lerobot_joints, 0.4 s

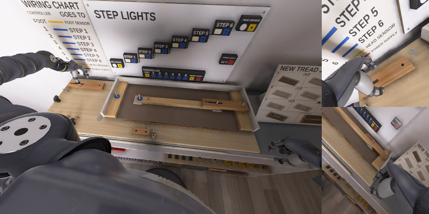R joints 58 93 -77 131 73 -38 9, 397 -313 993, 0 0 -100, 84 55 0, 8, tips 15 30 125, 15 63 126, 6 43 74, -10 40 66, -21 39 59. L joints 71 94 -97 70 106 -35 -9, 400 716 946, -8 -3 -100, -93 -35 9, 62, tips 15 -8 125, 23 -85 126, 6 -85 125, -10 -40 66, -21 -39 60. Torso joints 770. Base. Head 26 56. Camera 114 32 1469, 50 25 -83, 44 -90 0
{"right_j1.pos": 58.5, "right_j2.pos": 93.1, "right_j3.pos": -77.4, "right_j4.pos": 130.5, "right_j5.pos": 72.9, "right_j6.pos": -37.9, "right_j7.pos": 9.4, "right_grip.pos": 8, "right_thumb_x.pos": 14.6, "right_thumb_y.pos": 30.3, "right_thumb_z.pos": 124.5, "right_index_x.pos": 15.4, "right_index_y.pos": 63.4, "right_index_z.pos": 125.5, "right_middle_x.pos": 6.4, "right_middle_y.pos": 43.0, "right_middle_z.pos": 73.9, "right_ring_x.pos": -9.6, "right_ring_y.pos": 40.2, "right_ring_z.pos": 65.7, "right_little_x.pos": -21.0, "right_little_y.pos": 39.1, "right_little_z.pos": 59.3, "left_j1.pos": 71.3, "left_j2.pos": 94.3, "left_j3.pos": -96.8, "left_j4.pos": 70.4, "left_j5.pos": 105.5, "left_j6.pos": -34.7, "left_j7.pos": -8.6, "left_grip.pos": 65, "left_thumb_x.pos": 15.0, "left_thumb_y.pos": -7.8, "left_thumb_z.pos": 124.5, "left_index_x.pos": 23.4, "left_index_y.pos": -85.1, "left_index_z.pos": 125.5, "left_middle_x.pos": 6.3, "left_middle_y.pos": -85.4, "left_middle_z.pos": 125.4, "left_ring_x.pos": -9.7, "left_ring_y.pos": -40.1, "left_ring_z.pos": 66.0, "left_little_x.pos": -21.1, "left_little_y.pos": -38.8, "left_little_z.pos": 59.7, "t1.pos": 769.9, "forward.pos": 0.0, "left.pos": 0.0, "turn_left.pos": 0.0, "pan.pos": 26.1, "tilt.pos": 56.0}

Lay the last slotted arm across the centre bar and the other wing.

{"right_j1.pos": 58.5, "right_j2.pos": 93.1, "right_j3.pos": -77.4, "right_j4.pos": 130.5, "right_j5.pos": 72.8, "right_j6.pos": -38.0, "right_j7.pos": 9.4, "right_grip.pos": 9, "right_thumb_x.pos": 14.6, "right_thumb_y.pos": 30.4, "right_thumb_z.pos": 124.5, "right_index_x.pos": 15.2, "right_index_y.pos": 63.8, "right_index_z.pos": 125.5, "right_middle_x.pos": 6.3, "right_middle_y.pos": 43.1, "right_middle_z.pos": 73.8, "right_ring_x.pos": -9.6, "right_ring_y.pos": 40.2, "right_ring_z.pos": 65.2, "right_little_x.pos": -21.2, "right_little_y.pos": 39.6, "right_little_z.pos": 58.9, "left_j1.pos": 70.6, "left_j2.pos": 93.6, "left_j3.pos": -97.8, "left_j4.pos": 69.5, "left_j5.pos": 107.0, "left_j6.pos": -33.2, "left_j7.pos": -9.7, "left_grip.pos": 66, "left_thumb_x.pos": 15.1, "left_thumb_y.pos": -7.5, "left_thumb_z.pos": 124.5, "left_index_x.pos": 23.4, "left_index_y.pos": -84.9, "left_index_z.pos": 125.5, "left_middle_x.pos": 6.3, "left_middle_y.pos": -85.6, "left_middle_z.pos": 125.5, "left_ring_x.pos": -9.8, "left_ring_y.pos": -40.1, "left_ring_z.pos": 65.3, "left_little_x.pos": -20.9, "left_little_y.pos": -38.7, "left_little_z.pos": 59.8, "t1.pos": 769.9, "forward.pos": 0.0, "left.pos": 0.0, "turn_left.pos": 0.0, "pan.pos": 25.9, "tilt.pos": 56.0}
